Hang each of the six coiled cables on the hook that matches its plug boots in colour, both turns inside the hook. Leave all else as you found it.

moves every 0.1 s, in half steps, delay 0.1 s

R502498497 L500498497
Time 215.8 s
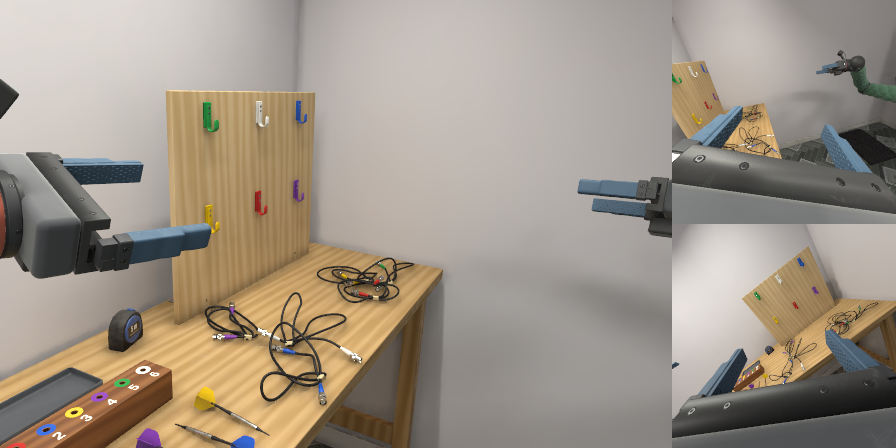C515 R593538437422507562560536572110e743600409 L459530364565507575570531436110e433630253

R502492497 L500492497
R500482497e502476501 L501482496e502488504
R500466497e500462500 L501468496e502474504
R501454496e500452500 L499456494e502460504
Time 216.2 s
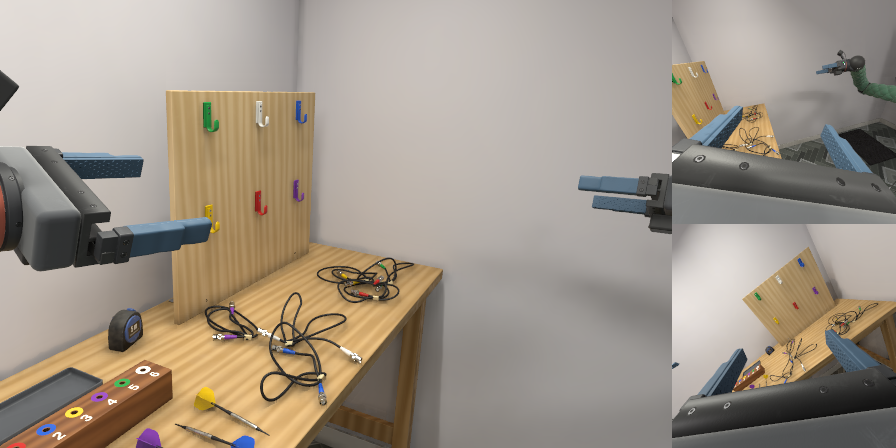C515 R593535438422507562560536572110e743596409 L459527364565507575570531436110e433627253

R502446494e504438501 L500446497e500454507
R502442497e507428500 L500440497e498450509
R501448498e504438501 L500448497e500456507
R501456498e500452500 L500458497e502462504
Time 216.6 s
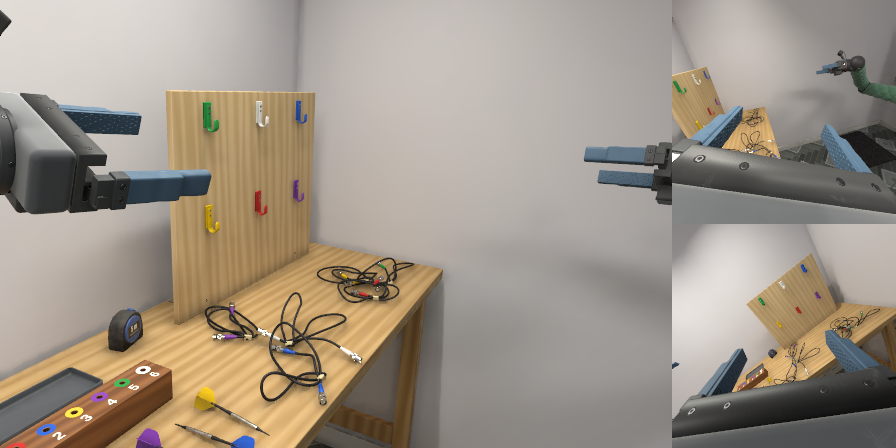C515 R593524437422507562560536572110e744584409 L459516364565507575570531436110e433616254

R501456496e500452500 L500458497e503462502
R501452496e502446501 L500452497e502458504
R501454496e500450500 L499454494e502460504
R502454497e502450501 L499454494e502460504
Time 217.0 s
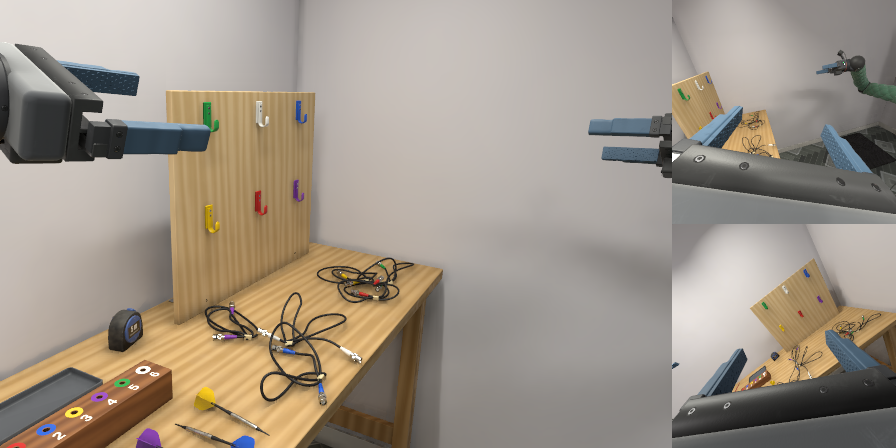C515 R593515437422507562560536572110e744576409 L459507364565507575570531436110e433608254

R502454497e503448500 L500454497e502458504
R502454497e500450500 L500456497e502460504
R501462496e497462500 L500462497e504466501
R501476496e496478502 L501476496e506478499
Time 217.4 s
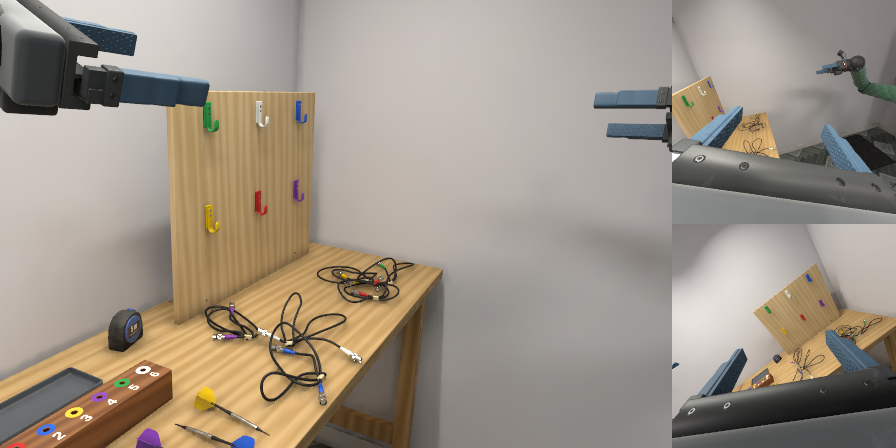C515 R593507437422507562560536572110e744568409 L459499364565507575570531436110e433599253

hold
hold
hold
hold
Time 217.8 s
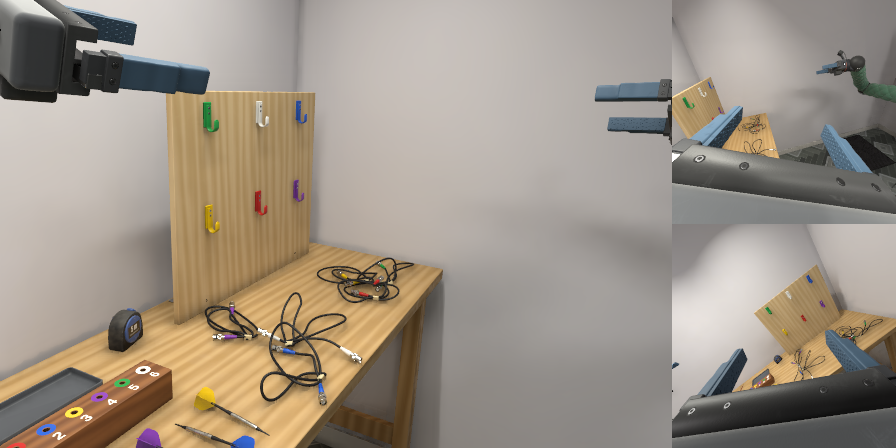C515 R593506438422507562560536572110e743567409 L459498364565507575570531436110e433598253

hold
hold
B503499501
B508497501
B513495502
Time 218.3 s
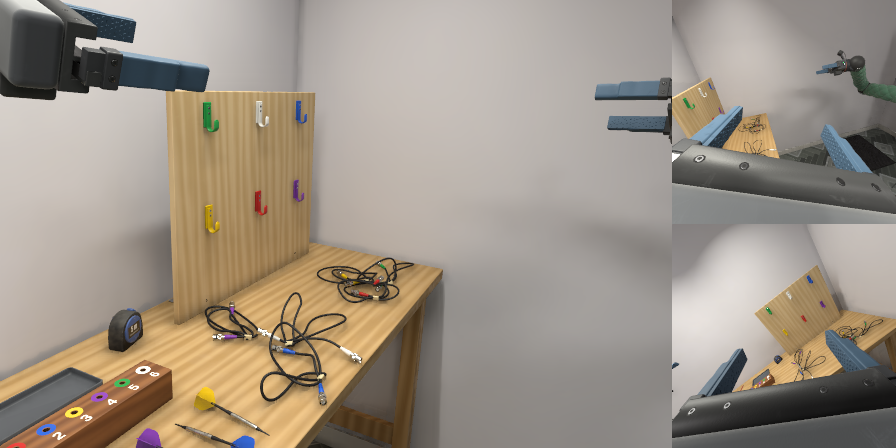C515 R593506438421507561559536572110e743567409 L459497364565507575570532436110e433598253

B518493503
B522491503
B527490504
B531489505
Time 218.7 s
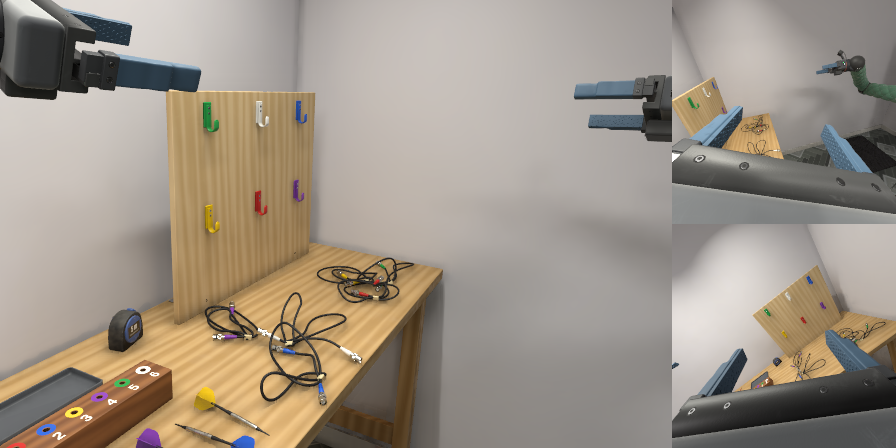C515 R588506448421507561559536572110e738567420 L454498372565507576571531437110e430598261

B534487506
B537485506
B539485506
B542484506
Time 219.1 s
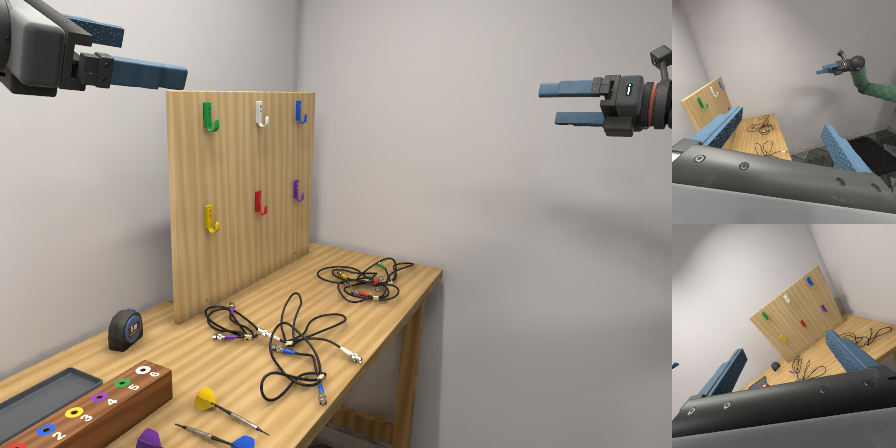C515 R581506460420507560558536573110e733567433 L448498383563507577572531438110e426598270

B543484506
B544484507
B545483507
R501496496 B544483507
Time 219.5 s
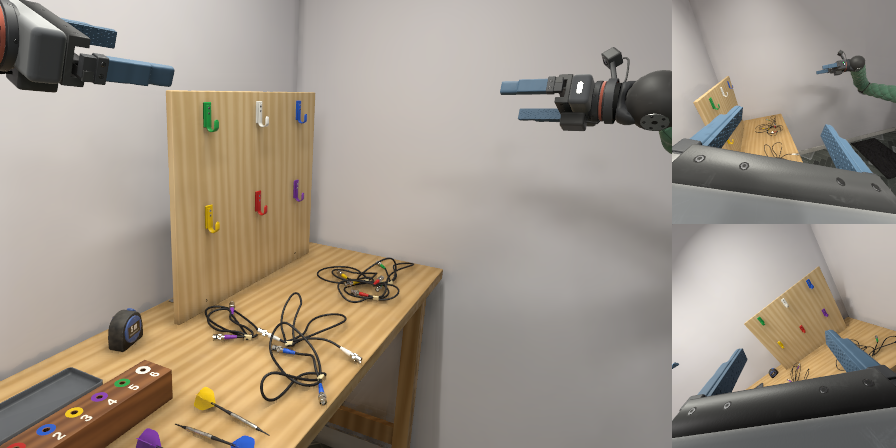C515 R570506480419507558556537574110e721567458 L439498400562507578573531439110e419598288

B544483507
B542484507
B540485506
B538486506
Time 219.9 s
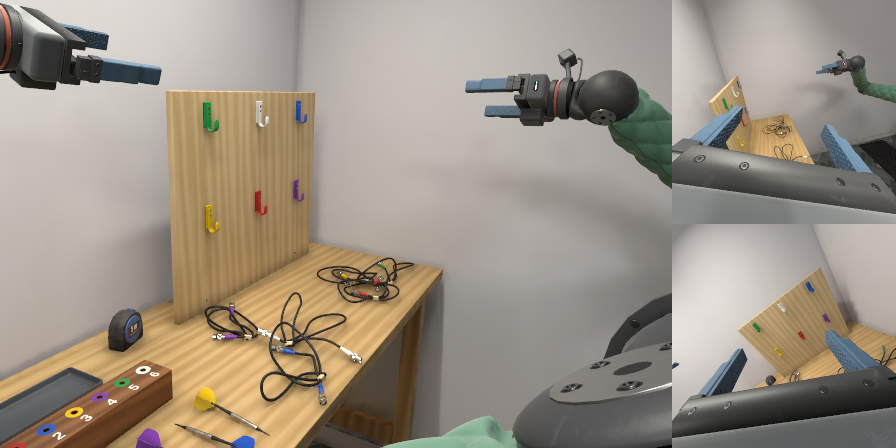C515 R560506497418507556555537575110e711567478 L431498415560507579574531441110e412598302

B535487506
B531488505
B528489504
B524491504
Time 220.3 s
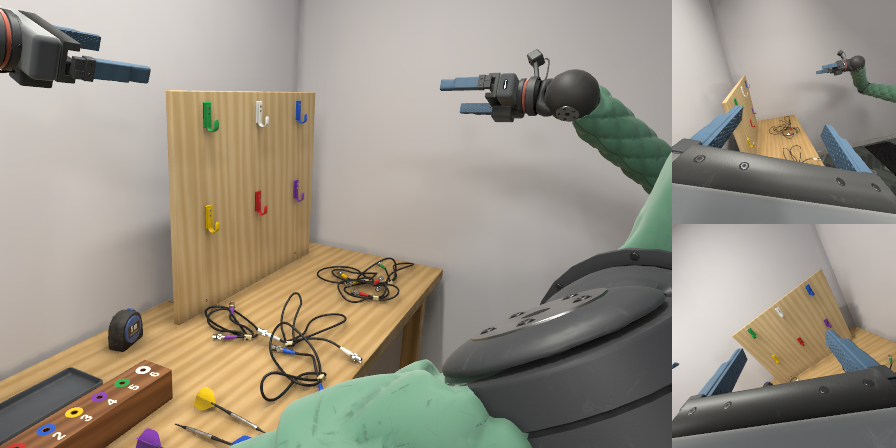C515 R552506510417507555554536576110e704567493 L424498425559507580575531442110e407598313

B520493503
B515494502
B510496501
hold
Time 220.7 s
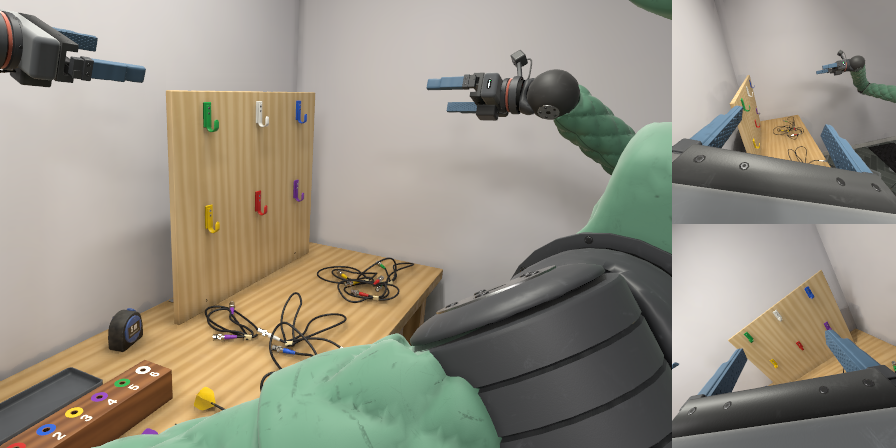C515 R548506516416507554553536577110e700567501 L421498431559507581575531442110e405598318

hold
hold
hold
hold
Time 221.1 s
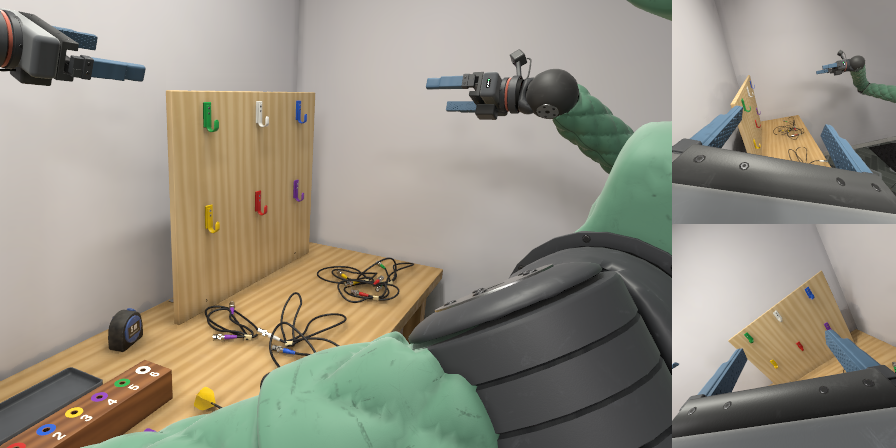C515 R548506516416507554553536577110e700567501 L421497431559507581575532442110e405598318

hold
hold
hold
hold
E496512
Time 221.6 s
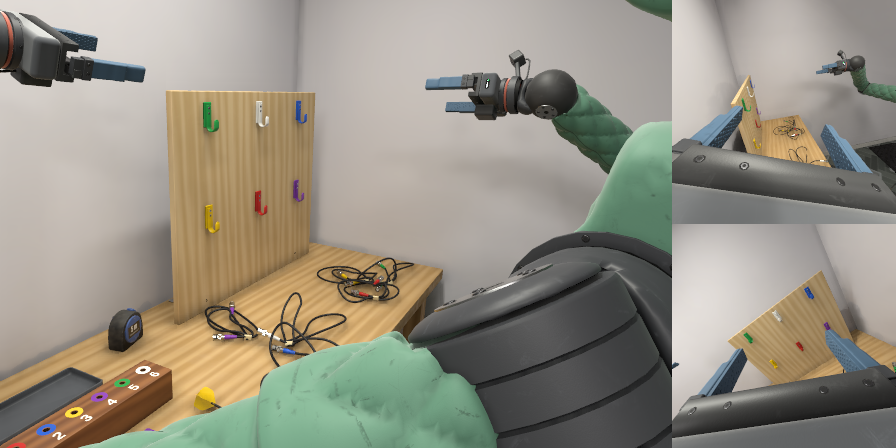C515 R548506516416507554553536577110e700567501 L421498431559507581575531442110e405598318

E487539
E476571
E468595
E466601
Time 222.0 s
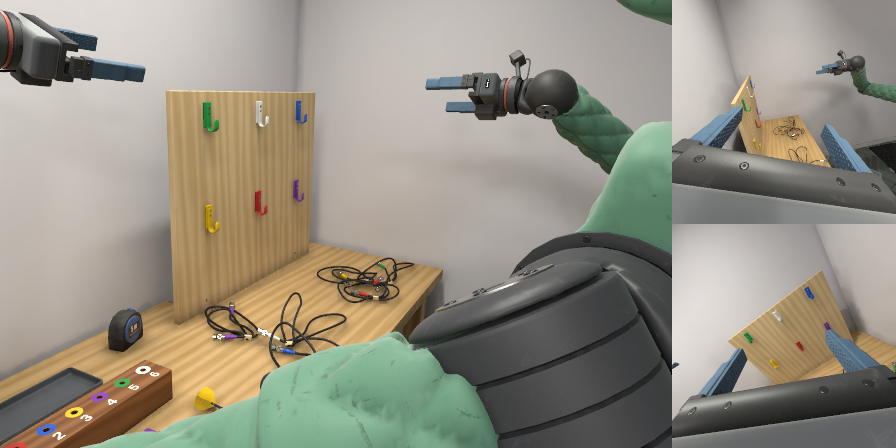C515 R548506516416507554553536577110e700567501 L421498431559507581575531442110e405598318

E471585
hold
hold
hold
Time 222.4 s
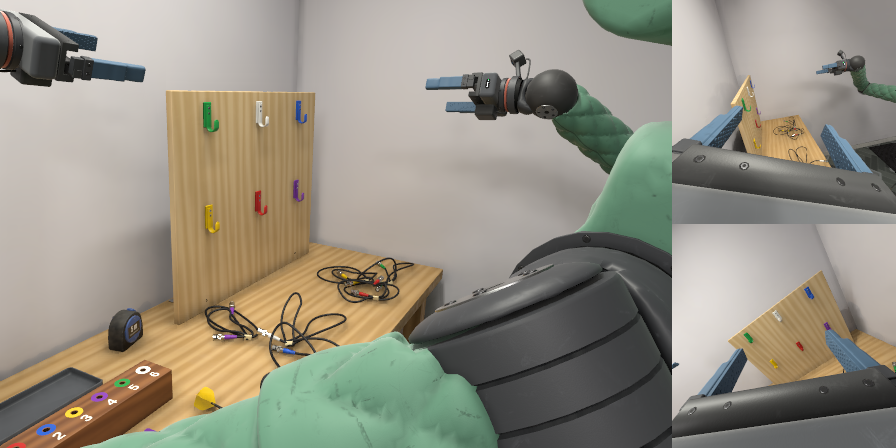C515 R548506516416507554553536577110e700567501 L421498431559507581575531442110e405598318

hold
hold
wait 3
R501496498
R498494499501500503500
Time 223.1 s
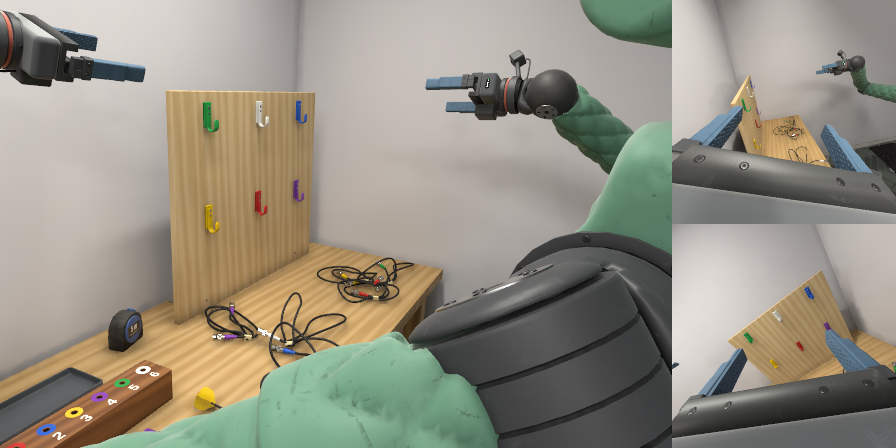C515 R548506517416507554553536577110e700567501 L421498431559507581575531442110e405598318

R496490502501500505500
R492488505501500510500e498492503
R490484508502500513500e497494505
R489480507503500514500e493494507
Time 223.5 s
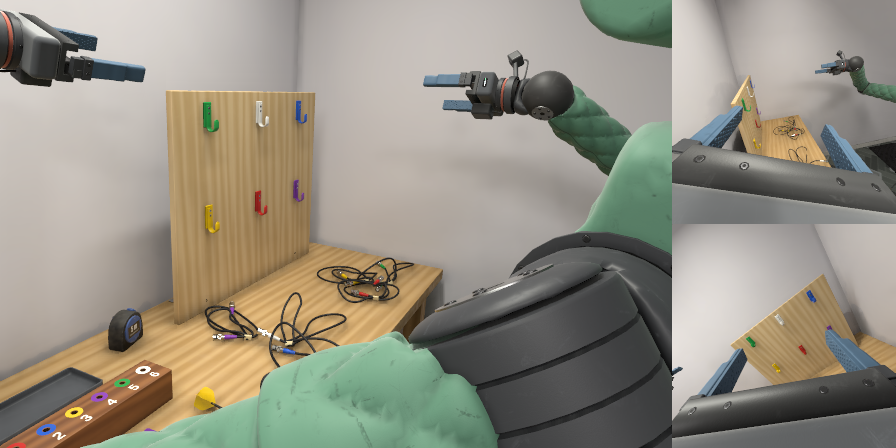C515 R546504518416503555551539577110e700567501 L421498431559507581575531442110e405598318

R486480508504498516500e489496507
R483478508505496519500e491498506
R480478509505496519500e487498511
R477476507506494520500e483498513
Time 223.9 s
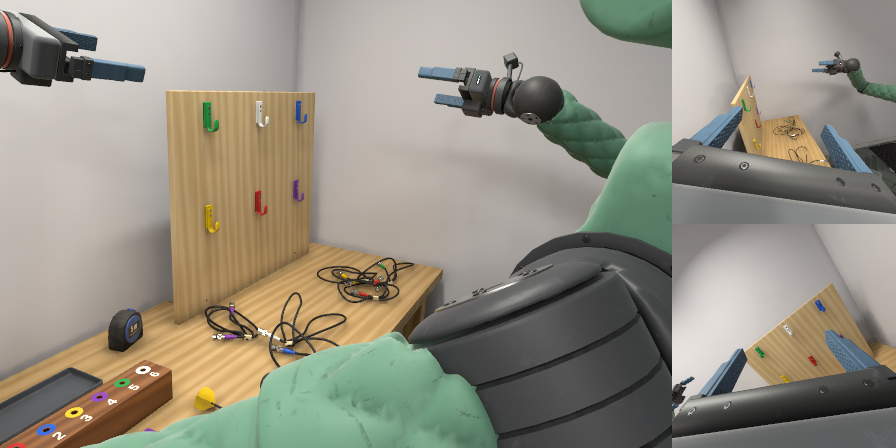C515 R543500520416491553545542579110e699566502 L421498431559507581575531442110e405598318

R475476503508492521500e483500513
R472478499508490521500e482506515
R472480497508488521500e479506515
R467486492509484520500e476506516
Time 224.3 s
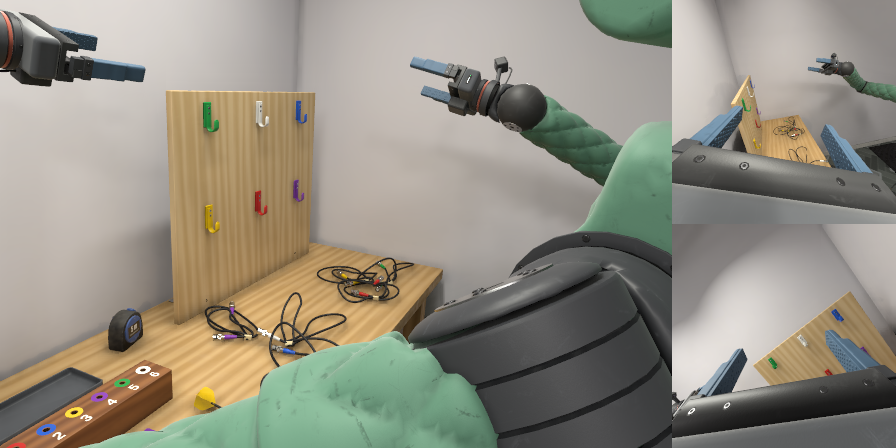C515 R536496522415474546532544584110e696564505 L421498431559507581575531442110e405598318

R463494487511480516500e476506516
R460500480513478513500e473506517
R458510477514476508500e473504517
R455520470513474506500e475502518
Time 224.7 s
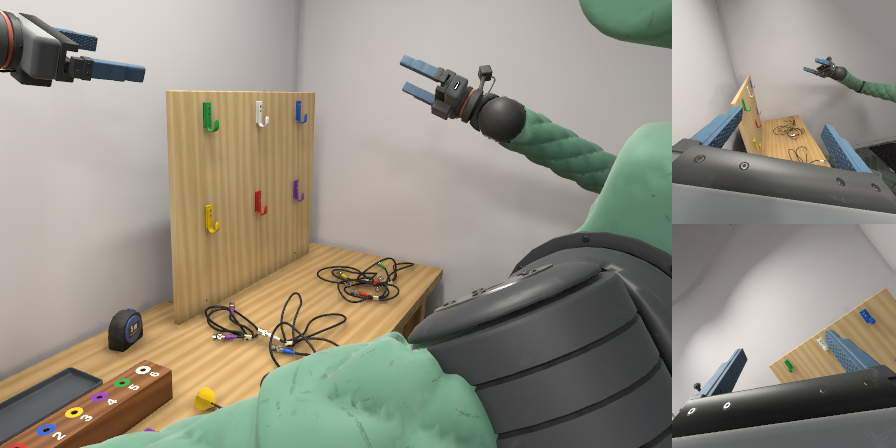C515 R528496519412463530515539591110e693564507 L421498431559507581575531442110e405597318

R454532467512472500500e473500517
R454544465513470494500e476496516
R454556465513470487500e476494516
R453572466511472481500e473494517
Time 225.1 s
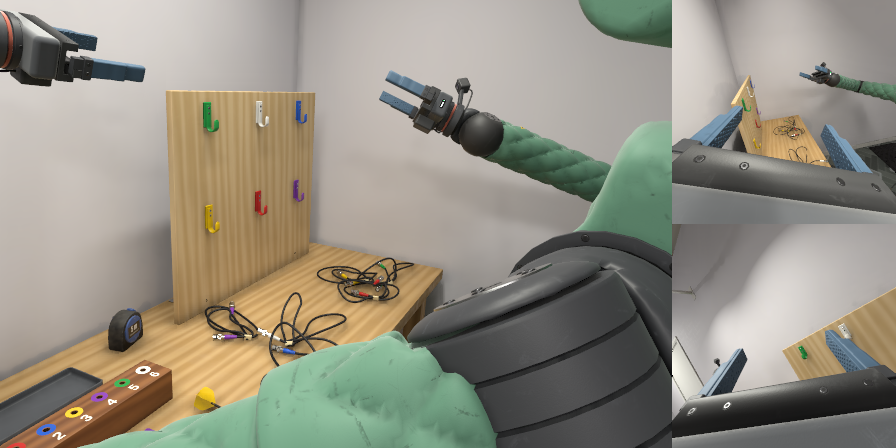C515 R517506513407464508496531595110e689562510 L421498431559507581575531442110e405598318

R454584467512474477500e476492516
R458596472511474471500e479490515
R462608477510476464500e476490516
R470620484510480461500
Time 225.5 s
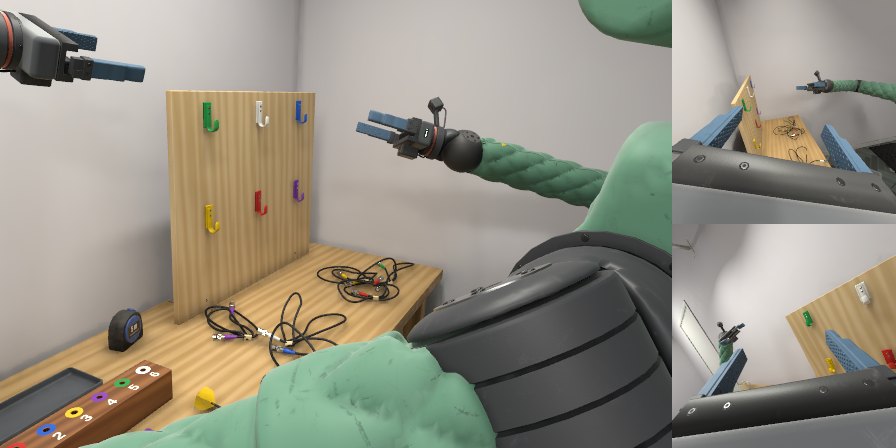C515 R508525507402483488484526595110e686560512 L421498431559507581575531442110e405598318

R476630493510486457500e480486514
R485632502509490454500e480482514
R493630512508494453500
R502630520509498451500
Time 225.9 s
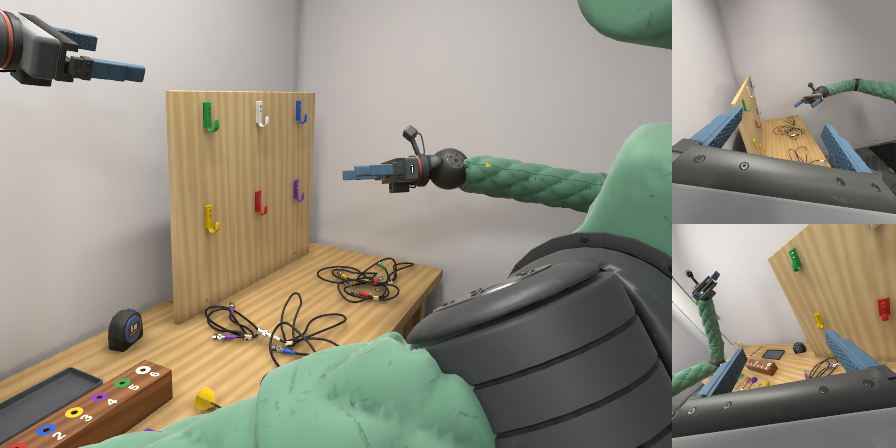C515 R504553508403514480484525595110e683556514 L421498431559507581575531442110e405598318

R508628529509502451500
R516624535510506452500e478490513
R523618542509510454500e481484512
R529606548510514457500e484484511
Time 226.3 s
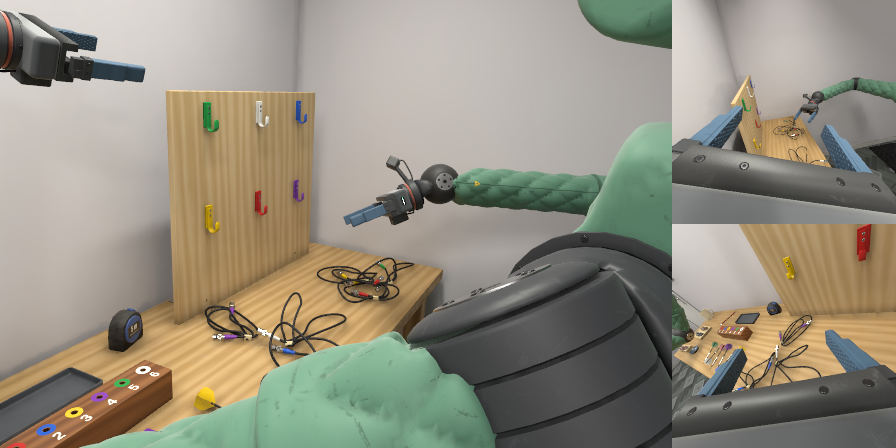C515 R507580516413547486496523597110e682553515 L421498431559507581575531442110e405597318

R532596550510516461500e482490510
R536588552511518462500e482492510
R538574549511516467500e480492509
R539562547511516471500e486494508
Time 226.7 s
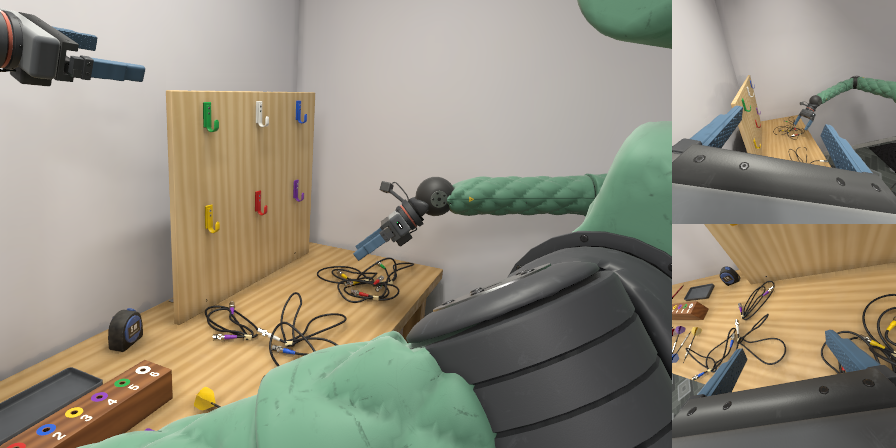C515 R515599527427568499513515598110e680551516 L421498431559507581575531442110e405597318

R537554546511518474500e483492508
R533544541511516478500e483496508
R529534537509514482500e483494508
R526528530508512484500e486498508
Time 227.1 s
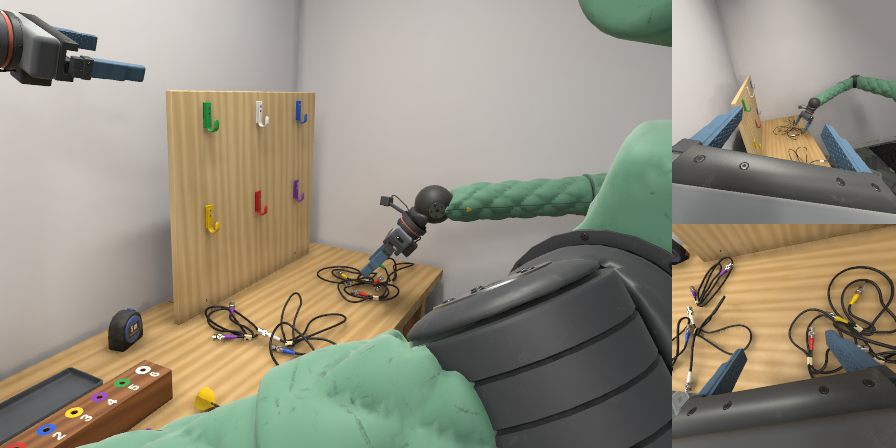C515 R521609535438578510524507597110e680549516 L421498431559507581575531442110e405597318

R523520524507510488500e484498507
R516512517505506491500e489496507
R509504508503504495500
R503498502 L499498497
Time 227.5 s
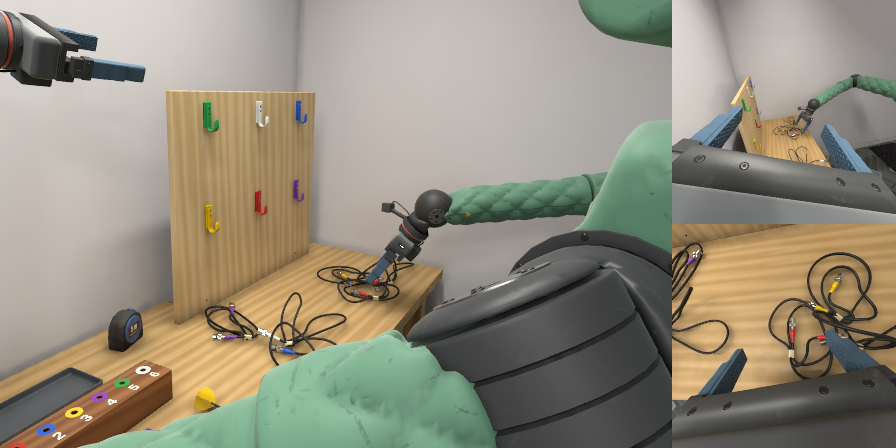C515 R525613540445582517530501595110e680548516 L421498431559507581575531442110e405597318

hold
hold
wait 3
R500494496
hold
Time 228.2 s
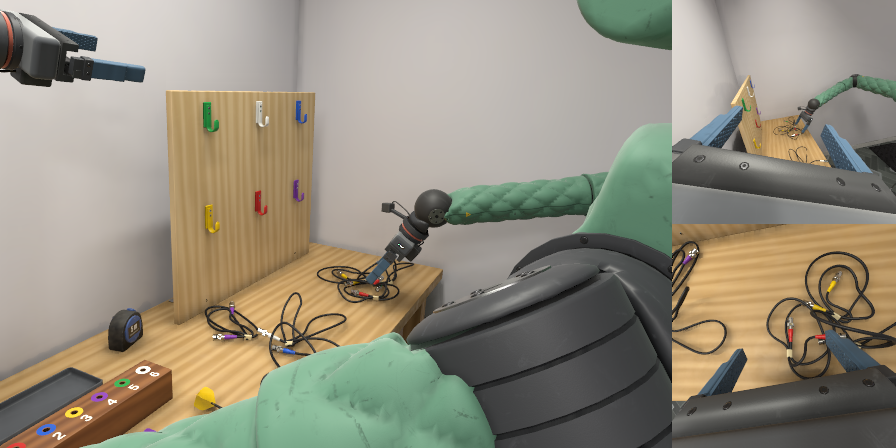C515 R525613540446582517531500595110e680548516 L421498431559507581575531442110e405598318

hold
R499496497
hold
R499496497500500500494
R499500497500502500500
R499504497500502500468
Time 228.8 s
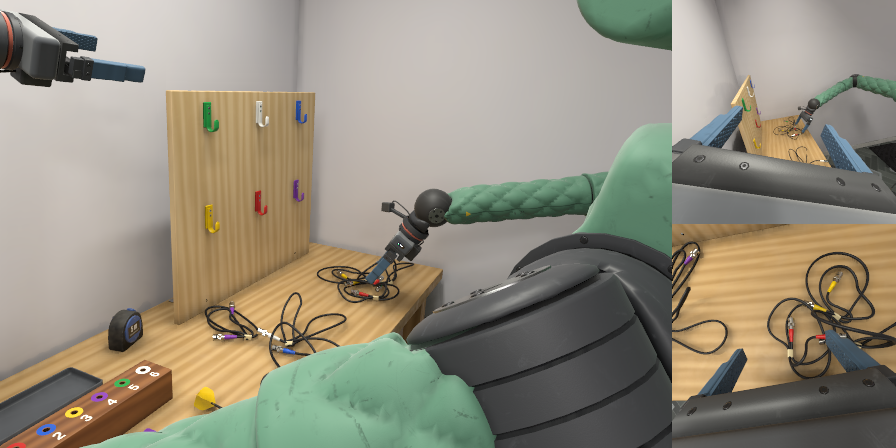C515 R525613540446582517531500595109e680548517 L421498431559507581575531442110e405598318

R499510497500504500500
R500518500502506501470
R498524499502508501500
R498526499500508500470
